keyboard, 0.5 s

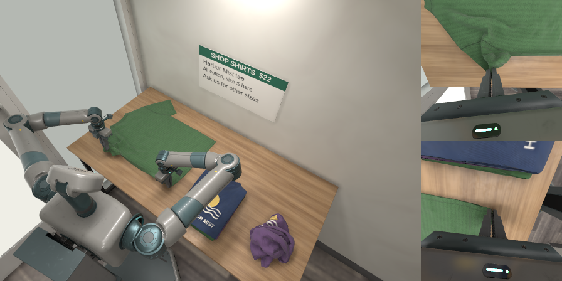R -191 1268 688, 0 100 0, -56 0 -83, 5. L -595 1225 912, -4 100 -8, 90 0 -43, 5. Base. Camera 1319, 3 78 63, 100 -4 0

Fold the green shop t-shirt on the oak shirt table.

R> a2 f15 s8 L> a16 f36 s35 i3 l2 x5
